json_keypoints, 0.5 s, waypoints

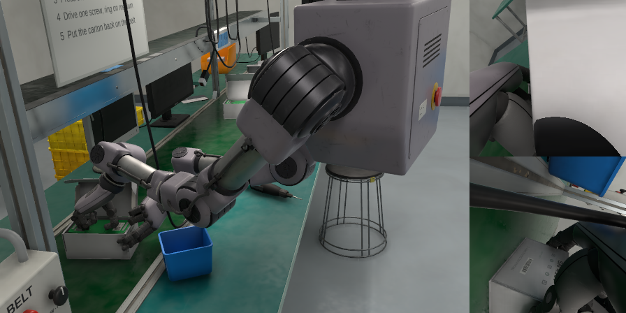R 613 64 51, 72 57 -39, -62 78 0, 94, tips 15 -7 124, 26 105 125, 5 98 125, -12 42 57, -28 39 52. L 669 113 65, -2 4 -100, -81 -59 -1, 24, tips 15 -19 108, 23 -72 109, 5 -45 65, -12 -42 57, -28 -39 52. Base. Camera -237 796 660, 52 -77 -36, -84 -54 -6
{"right": {"points": [526.3, -5.0, 97.9, 648.0, 19.1, 50.6, 577.4, 108.1, 50.9], "thumb": [14.6, -7.0, 124.2], "index": [25.8, 104.7, 124.7], "middle": [5.0, 98.4, 125.2], "ring": [-11.7, 41.8, 57.0], "little": [-27.6, 39.4, 51.7]}, "left": {"points": [671.0, 107.6, 184.6, 651.1, 99.5, 64.4, 686.8, 125.8, 64.9], "thumb": [15.4, -19.1, 108.1], "index": [23.3, -72.4, 108.7], "middle": [5.0, -44.5, 64.6], "ring": [-11.7, -42.0, 57.5], "little": [-27.6, -39.5, 52.1]}, "base": [0.0, 0.0, 0.000]}

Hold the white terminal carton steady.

{"right": {"points": [526.8, -5.1, 98.1, 643.9, 24.8, 50.9, 582.7, 102.1, 51.0], "thumb": [13.9, -1.4, 125.3], "index": [25.9, 100.5, 126.4], "middle": [5.0, 93.1, 125.2], "ring": [-11.5, 41.9, 56.9], "little": [-27.2, 38.7, 52.2]}, "left": {"points": [667.1, 105.3, 184.6, 647.1, 97.2, 64.5, 683.2, 123.8, 65.0], "thumb": [15.5, -19.1, 108.2], "index": [23.1, -72.7, 108.7], "middle": [5.0, -44.5, 65.1], "ring": [-11.5, -41.3, 57.5], "little": [-27.2, -38.8, 52.7]}}
